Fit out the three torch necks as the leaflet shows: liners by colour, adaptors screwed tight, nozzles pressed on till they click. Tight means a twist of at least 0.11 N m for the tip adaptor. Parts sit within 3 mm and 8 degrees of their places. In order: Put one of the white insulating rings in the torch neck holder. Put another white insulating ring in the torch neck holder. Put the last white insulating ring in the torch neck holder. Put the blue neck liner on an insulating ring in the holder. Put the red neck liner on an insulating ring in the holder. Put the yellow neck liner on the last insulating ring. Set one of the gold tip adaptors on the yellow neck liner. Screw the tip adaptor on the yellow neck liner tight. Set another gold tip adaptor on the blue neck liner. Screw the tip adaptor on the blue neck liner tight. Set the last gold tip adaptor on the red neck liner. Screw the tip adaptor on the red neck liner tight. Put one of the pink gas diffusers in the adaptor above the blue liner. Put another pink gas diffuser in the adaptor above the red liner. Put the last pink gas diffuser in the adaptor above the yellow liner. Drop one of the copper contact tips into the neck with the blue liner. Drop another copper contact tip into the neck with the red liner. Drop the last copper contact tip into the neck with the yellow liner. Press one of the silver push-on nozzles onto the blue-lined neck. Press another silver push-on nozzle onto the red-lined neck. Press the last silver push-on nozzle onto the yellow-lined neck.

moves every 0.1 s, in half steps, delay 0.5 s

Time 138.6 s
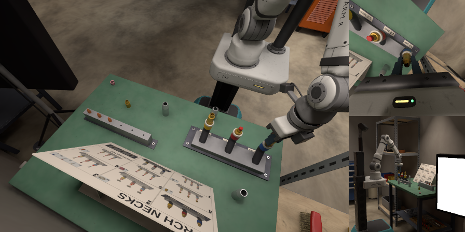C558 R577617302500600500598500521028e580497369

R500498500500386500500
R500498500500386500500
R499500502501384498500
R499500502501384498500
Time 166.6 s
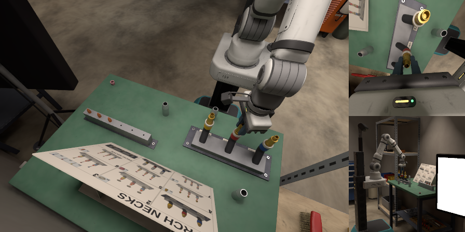C558 R554618312501600500524500597020e571494375

R500496500502608501510
R500496500502570501508
hold
R500500500500504500500
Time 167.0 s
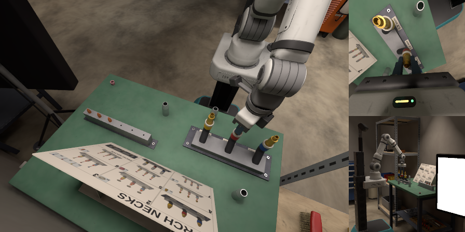C558 R554618312501600499587500549020e571494375

hold
hold
R500500500500454500500
R500500500500408500500
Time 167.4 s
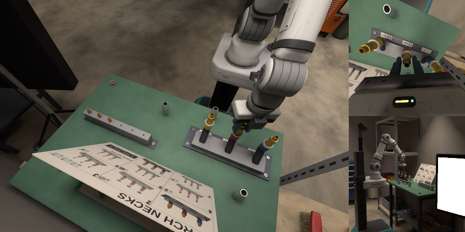C558 R554617312500600500600500499028e572494375

R500500500500386500500
R500500503500384500500
R502500501500384500500
R500500500501384498500
R500498500501384498500
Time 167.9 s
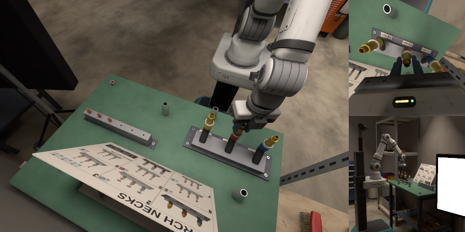C558 R554617312500600500598500520028e572494375

R499500502501386498500
R499500502498386499500
R500500500498384499500
R500498500500384500500
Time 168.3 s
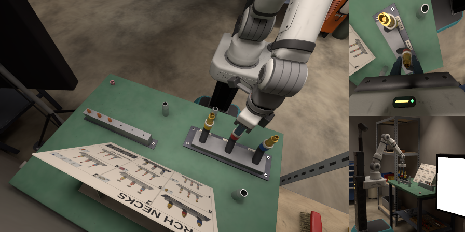C558 R554617312500600500552500585028e572494375

R500498500500384500500
R500500500500384500500
R500500500500384500500
R500500500500384500500
